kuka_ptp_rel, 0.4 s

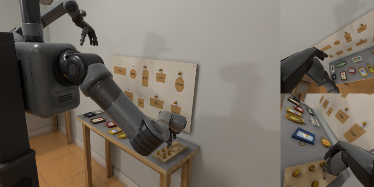R joints -3 51 -14 98 63 -40 -21, 531 -369 57, 10 5 -99, 88 46 11, 17, tips 16 30 124, 25 64 125, 6 63 124, -13 40 67. L joints 85 77 -39 103 -96 98 -136, 504 169 584, 0 0 -100, -100 0 0, 96, tips 17 13 122, 29 -106 123, 6 -107 125, -18 -107 121. Torso joints 687. Base. Camera -380 -667 596, 85 46 -26, 48 -88 2

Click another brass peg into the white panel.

R: PTP_REL {A1 1.50, A2 -2.24, A3 -2.42, A4 -4.31, A5 -0.87, A6 1.81, A7 -1.65}
R: GRIP(16.9)
L: PTP_REL {A1 0.15, A2 -0.43, A3 -0.26, A4 -0.34, A5 -0.27, A6 0.04, A7 -0.03}
